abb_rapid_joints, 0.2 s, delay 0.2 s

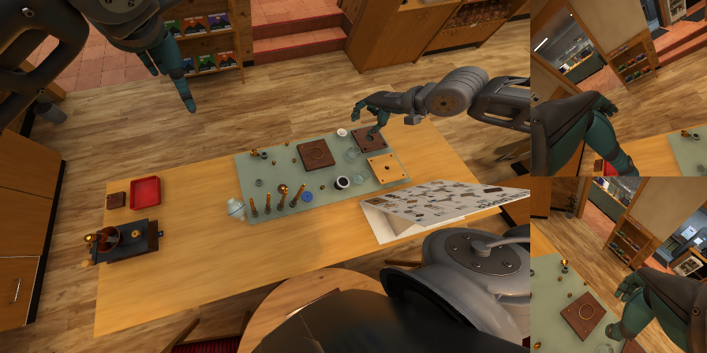R joints 45 125 -60 129 94 -32 15, 370 -498 336, 0 1 -100, 100 -1 0, 51, tips 15 14 124, 24 80 125, 6 80 125, -10 40 66. L joints 110 14 -78 89 73 -98 72, 531 -39 564, 0 0 -100, -100 0 0, 96, tips 15 12 123, 21 -106 124, 4 -106 125, -13 -107 122. Torso joints 496. Head -31 67. Camera 210 -30 796, 33 -20 -92, -52 -86 0
T_ROB_R: MoveAbsJ [45.2,124.5,-60.3,128.7,94.4,-32.1,14.8], vmax, fine, tool0;
T_ROB_R: g_MoveTo 51.3;
T_ROB_R: Set_thumb [15.0,13.6,124.4];
T_ROB_R: Set_index [23.6,79.9,125.2];
T_ROB_R: Set_middle [5.8,79.8,125.4];
T_ROB_R: Set_ring [-10.1,40.5,65.9];
T_ROB_L: MoveAbsJ [110.1,14.3,-77.5,89.0,73.4,-97.6,71.9], vmax, fine, tool0;
T_ROB_L: g_MoveTo 96.0;
T_ROB_L: Set_thumb [15.1,12.0,123.1];
T_ROB_L: Set_index [21.1,-105.7,124.2];
T_ROB_L: Set_middle [4.0,-106.2,125.3];
T_ROB_L: Set_ring [-12.5,-106.9,121.6];
Set_torso [495.9];
Set_head [-31.0,67.1];

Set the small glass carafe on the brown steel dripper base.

T_ROB_R: MoveAbsJ [41.1,118.2,-71.2,120.1,88.7,-21.0,11.3], vmax, fine, tool0;
T_ROB_R: g_MoveTo 51.9;
T_ROB_R: Set_thumb [15.1,13.2,124.4];
T_ROB_R: Set_index [23.5,80.2,125.2];
T_ROB_R: Set_middle [5.8,80.0,125.4];
T_ROB_R: Set_ring [-10.1,40.5,65.4];
